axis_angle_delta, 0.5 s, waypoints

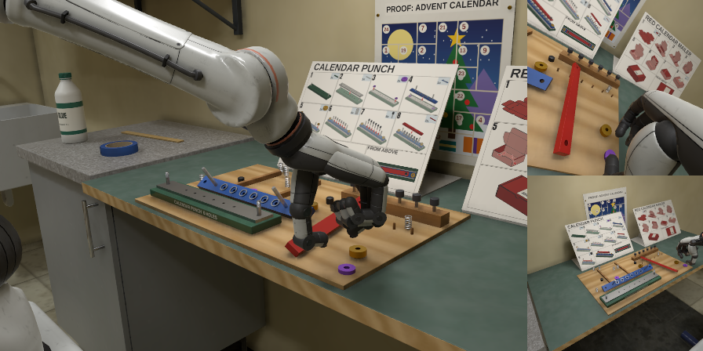R 496 -282 909, 5 -1 -100, 96 -28 5, 20, tips 24 38 154, 24 95 156, 9 62 105, -14 57 94, -30 56 85. Base. Camera -57 -750 1229, 63 72 -28, 74 -67 -5

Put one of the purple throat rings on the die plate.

position: -0.2 -2.0 -2.6; rotation: -0.82 -0.02 -0.57 0.8; gripper: 2.0; thumb: 0.0 0.0 0.0; index: 0.0 0.0 0.0; middle: 0.0 0.0 0.0; ring: 0.0 0.0 -0.1; little: 0.0 0.0 0.0
base: 0.0 0.0 0.0
